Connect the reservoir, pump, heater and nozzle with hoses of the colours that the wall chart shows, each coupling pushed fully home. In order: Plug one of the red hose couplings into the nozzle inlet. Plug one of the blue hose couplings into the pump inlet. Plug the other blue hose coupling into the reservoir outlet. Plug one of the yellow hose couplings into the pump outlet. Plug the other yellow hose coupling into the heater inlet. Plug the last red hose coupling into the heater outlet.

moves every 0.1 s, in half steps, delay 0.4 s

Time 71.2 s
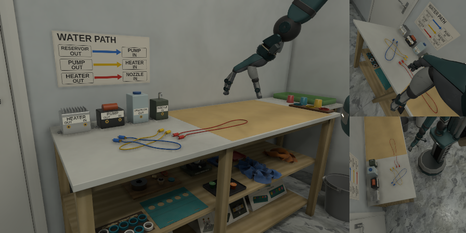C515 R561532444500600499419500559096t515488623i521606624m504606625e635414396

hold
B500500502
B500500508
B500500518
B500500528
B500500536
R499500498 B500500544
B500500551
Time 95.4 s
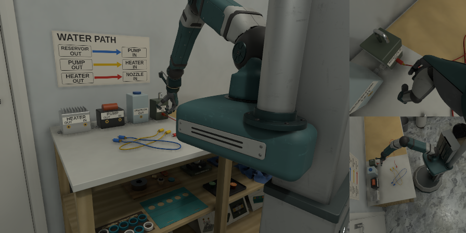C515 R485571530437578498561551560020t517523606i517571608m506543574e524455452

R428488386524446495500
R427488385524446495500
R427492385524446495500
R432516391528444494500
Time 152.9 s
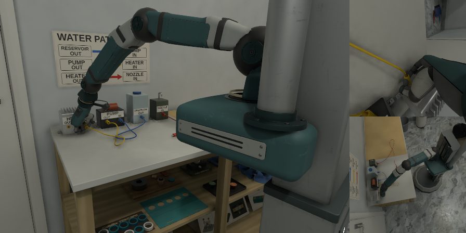C515 R403582494501569572429551452003t521534606i518558608m507545563e481480430

Rt501517491
R498494504
hold
hold
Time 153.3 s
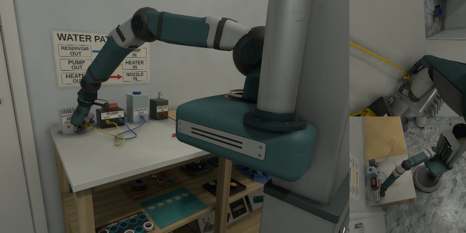C515 R403581494501569572429552452002t521535605i519558608m507545563e481479430

R497492510
R498488514501502502500
R497486520
R494488522
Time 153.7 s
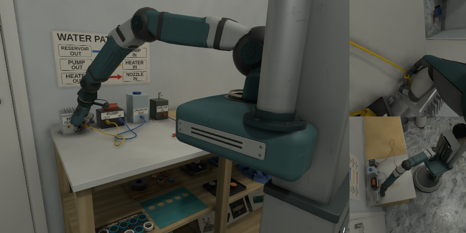C515 R403581494501569572429552451002t521535605i518559608m507545563e481480430

R493490520501502502500
R493490520t496514492i504480487
hold
R495490516
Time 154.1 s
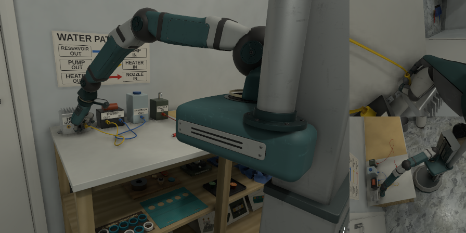C515 R403580495501569572429552452001t523537604i518560608m507545563e481480430

hold
hold
hold
R500490507
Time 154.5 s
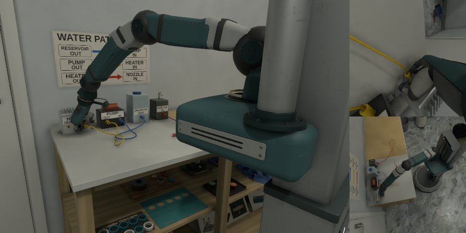C515 R402580496502569572429552452000t523538604i519561608m507545563e481481431

R506488501
R506490498
R503490498
R499490498
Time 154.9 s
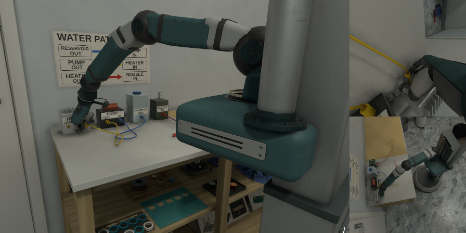C515 R402580496502569572429552452000t522537604i519561608m507545563e481481431

R495490504
R494490509
R493488513501502502500
R492488516
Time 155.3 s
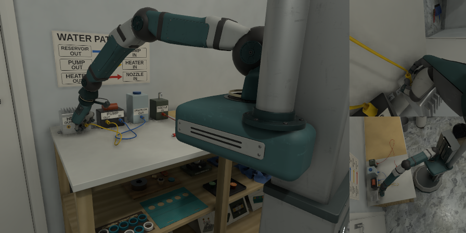C515 R403580496502569572429552452000t519538604i519561609m507545563e482479431

R491488517t502513492
R491488517
R491488517
hold
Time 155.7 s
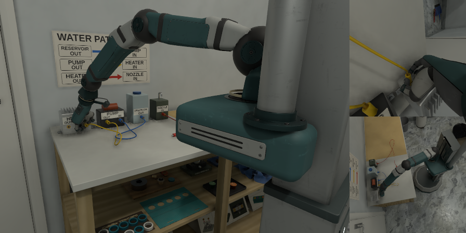C515 R403580496502569572429552452000t519538604i519561609m507545563e482481431

R493486513
hold
hold
R498494507
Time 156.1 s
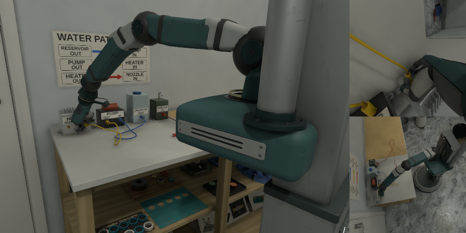C515 R402580497502569572429552452000t521538603i520561608m507545563e482482431

R500500500500500500500
R502500499
R502500499
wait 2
Rt500510495i502485491
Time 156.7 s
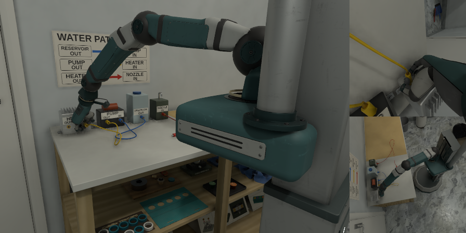C515 R403580497502569572429552452000t520538603i519560608m507545563e482482432

R500498503t500504499i500494498
Rt500499500i500501500
R500496500t500497501i500503500
R500488490500500500500t500495501i500504499
R501476479500498500500t499491502i499506499m500499505
R507470470500496500500t498492502i498505499m500498507
